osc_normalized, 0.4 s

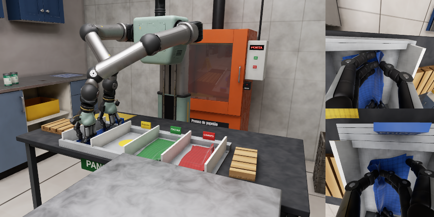R 485 -35 27, 4 -14 -99, -26 95 -15, 0, tips 0 -10 144, 23 67 146, 0 6 144, -23 18 147. L 667 1 28, 5 -28 -96, 14 -95 28, 0, tips 0 8 144, 23 -18 147, 0 -9 144, -23 -18 147. Base. Camera 1359 950 460, -79 -56 -25, -58 81 1

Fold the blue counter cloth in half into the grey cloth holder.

[-0.003, -0.003, 0.042, 0.000, 0.000, 0.000, 1.00, 0.000, 0.000, 0.000, 0.000, 0.000, 0.000, 0.000, 0.000, 0.000, 0.000, 0.000, 0.000, 0.000, 0.000, 0.000, 0.000, 0.000, 0.000, 1.00, 0.000, 0.000, 0.000, 0.000, 0.000, 0.000, 0.000, 0.000, 0.000, 0.000, 0.000, 0.000, 0.000, 0.000, 0.000]
